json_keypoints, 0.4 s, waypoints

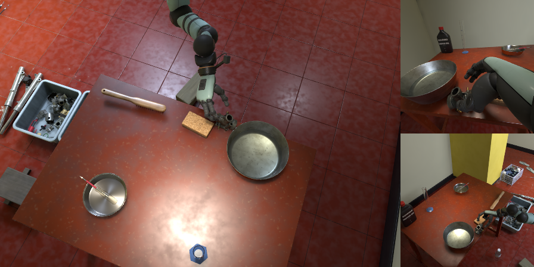R 422 373 95, 19 65 -73, 98 -17 10, 56, tips 15 11 124, 24 82 125, 5 82 126, -11 40 66, -27 38 59. Base. Camera 926 473 1087, -36 -13 -92, -35 93 1
{"arm": {"points": [399.8, 294.8, 182.9, 385.0, 379.6, 91.1, 459.7, 367.0, 99.0], "thumb": [14.5, 11.1, 124.4], "index": [23.7, 82.2, 125.2], "middle": [5.0, 82.3, 125.5], "ring": [-11.3, 40.2, 65.8], "little": [-27.1, 37.7, 59.2]}, "base": [0.0, 0.0, 0.000]}

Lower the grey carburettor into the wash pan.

{"arm": {"points": [408.5, 321.5, 151.5, 393.3, 406.9, 60.2, 468.1, 394.3, 67.8], "thumb": [14.6, 11.1, 124.4], "index": [24.0, 82.5, 125.2], "middle": [5.0, 82.7, 125.5], "ring": [-11.4, 40.2, 65.9], "little": [-27.1, 37.7, 59.3]}}
